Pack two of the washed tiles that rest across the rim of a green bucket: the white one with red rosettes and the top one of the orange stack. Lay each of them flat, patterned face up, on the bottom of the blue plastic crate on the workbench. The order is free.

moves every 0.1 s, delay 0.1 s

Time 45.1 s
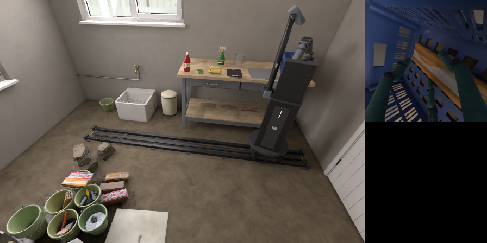C538 R851693775525569568572533439088e794607697

hold
R500499500501499501500
R500499500
hold
R499499500501499501500
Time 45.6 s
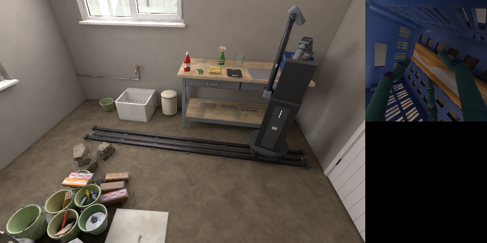C538 R851693775524569568572535440088e795607697

R496499502502499502500
R492500503
R493500503
hold
hold
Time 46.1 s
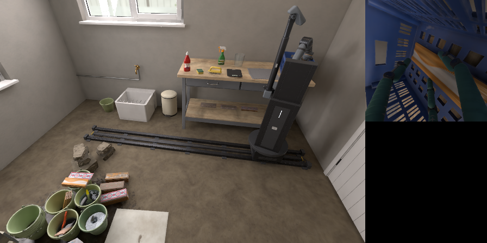C538 R849693776522568570572537441088e794607697

hold
hold
R500501500
R500502499
R499502499
R499502500
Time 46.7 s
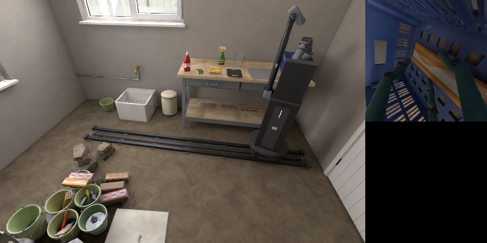C538 R849694776522568570572537441088e795607697

R500503500
R500503499
R500499500500500500500
R500499500
hold
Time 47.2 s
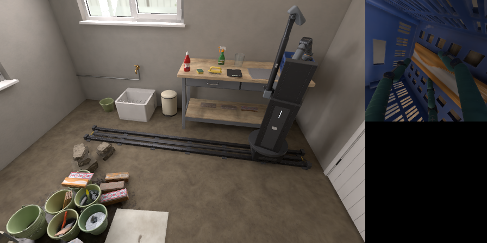C538 R849694776523568570572537441088e794608698

hold
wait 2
R500500500500500500510
hold
R499500499
hold
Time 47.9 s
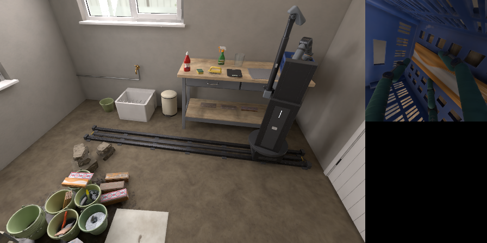C538 R849694776523568570572537441092e795608698

R500500500
hold
hold
R500494500499500500500
R500484500
R500473499
